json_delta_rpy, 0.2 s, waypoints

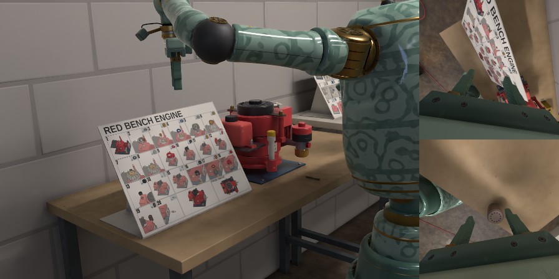R 318 -356 885, 1 1 -100, 78 -63 0, 68. L 470 403 1112, 0 0 -100, 79 -61 0, 64. Base. Camera -471 1239 1263, 68 -69 -24, -72 -69 -5

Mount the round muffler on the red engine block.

{"right": {"position": {"x": -10.3, "y": -29.3, "z": -16.9}, "rotation": {"roll": 0.0, "pitch": 0.0, "yaw": -10.2}}, "left": {"position": {"x": 0.3, "y": 0.2, "z": -0.3}, "rotation": {"roll": 0.1, "pitch": 0.0, "yaw": 0.0}}, "base": {"forward": -0.1, "left": -0.1, "turn_left": 0.0}}
